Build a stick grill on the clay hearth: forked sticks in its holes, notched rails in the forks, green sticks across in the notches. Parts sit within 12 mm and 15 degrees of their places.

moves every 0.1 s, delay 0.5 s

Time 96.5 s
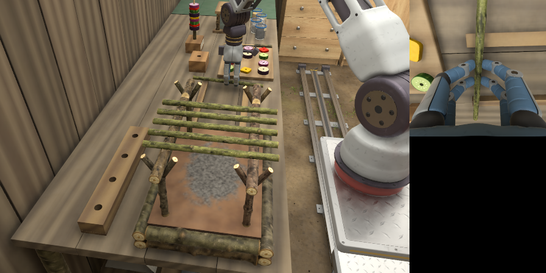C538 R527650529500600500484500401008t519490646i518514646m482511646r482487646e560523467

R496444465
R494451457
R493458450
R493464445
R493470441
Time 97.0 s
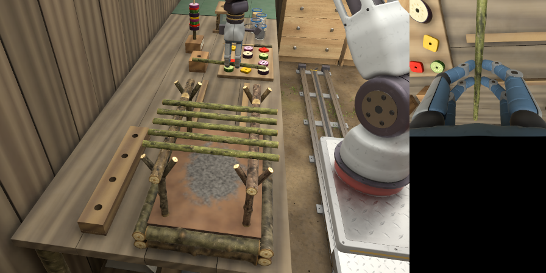C538 R527624523500600501484501401008t519490646i518514646m482511646r482487646e565509454

R492475438
R492481437
R492484436
R492488435
R491490435
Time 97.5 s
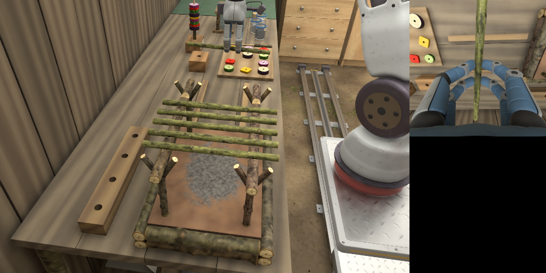C538 R523603498500600501484501401008t519490646i518514646m482511646r482487646e572494431

R491493435
R491494434
R492496434
R492499435
R492504441
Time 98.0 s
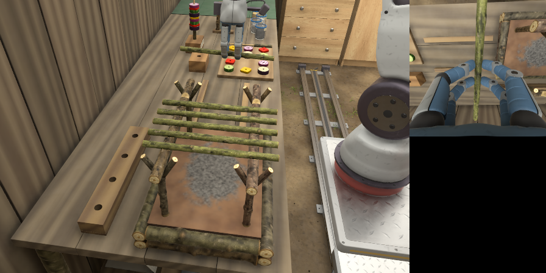C538 R519596465500600501484501401008t519490646i518514646m482511646r482487646e581486410

R493510450
R495518468
R497523484
R499521495
R500514498
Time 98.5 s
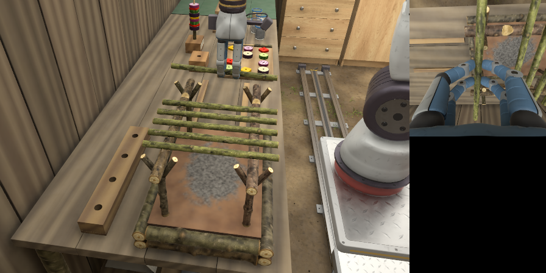C538 R515594432500600501484501401008t519490646i518514646m482511646r482487646e589484398

R500507500
hold
Rr500519491
hold
Rt500513494i500483493m500483493r500515494
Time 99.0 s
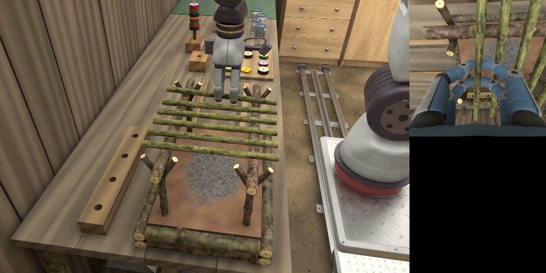C538 R514603423500600500484500401008t519490646i518514646m482511646r482487646e586484398

R500500500t500504498i500494498m500494498r500505498
Rt500499500i500501500m500501500r500499500
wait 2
Rt500499500i500501500m500500499r500499500
Rt500497500i500503500m500502500r500497500
Rt500491500i500507500m500507500r500493500
R500498500t500489500i500509500m500510500r500490500
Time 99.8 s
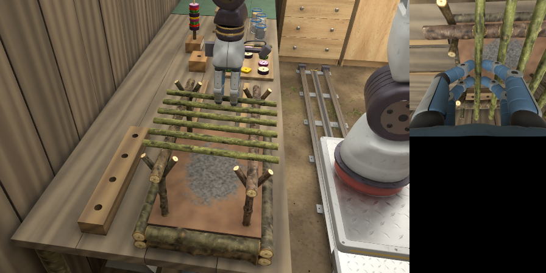C538 R514604423500600500484500401012t519488647i518516647m482514647r482486646e585485399

R500488500t500489500i500511500m500511500r500488501
R499475499t500490500i500511500m500511500r500488501
R497461494t500490500i500511500m500511500r500488500
R493451488i500507500r500493500
R490448480i500503500r500497500
R487452476
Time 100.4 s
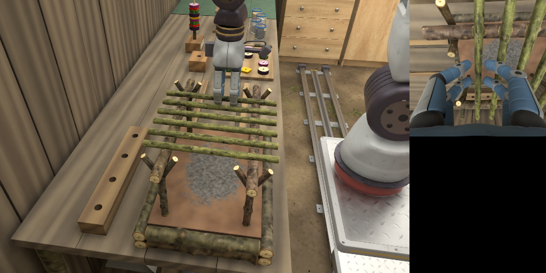C538 R514603423500600500484500401030t519477647i518523647m482521646r482477646e586484398

R489462478
R492474484
R496486491
hold
hold
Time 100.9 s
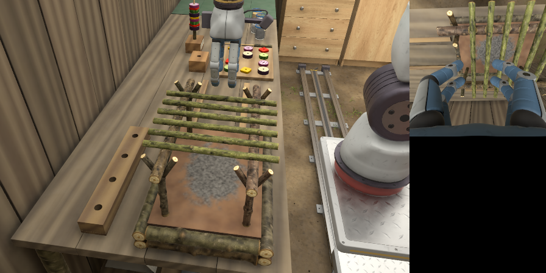C538 R511582417500600500484500401052t519466647i518535647m482534646r482465647e596483395

hold
hold
hold
hold
hold
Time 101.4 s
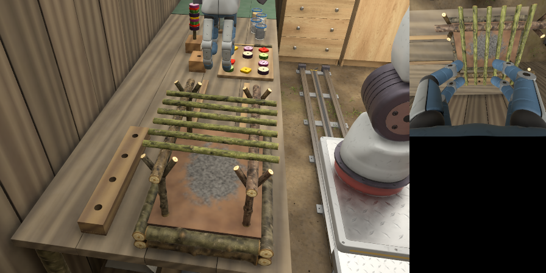C538 R508572411500600500484500401052t519466647i518535647m482534646r482465647e597483394

hold
hold
hold
hold
hold
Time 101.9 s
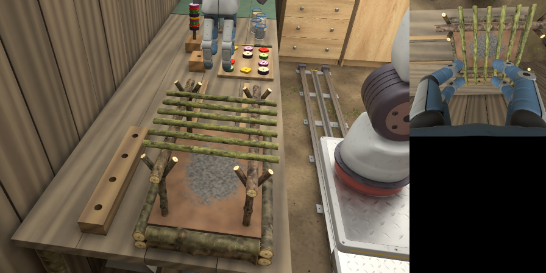C538 R508572411500600500484500401052t519466647i518535647m482534646r482465647e597483394

hold
hold
hold
hold
hold
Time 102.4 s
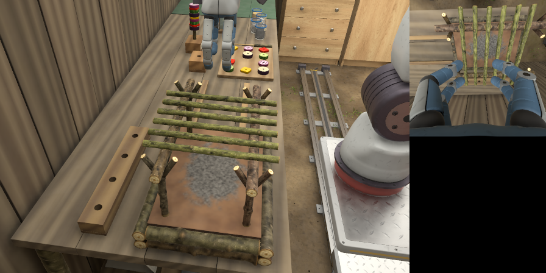C538 R508572411500600500484500401052t519466647i518535647m482534646r482465647e597483394

done
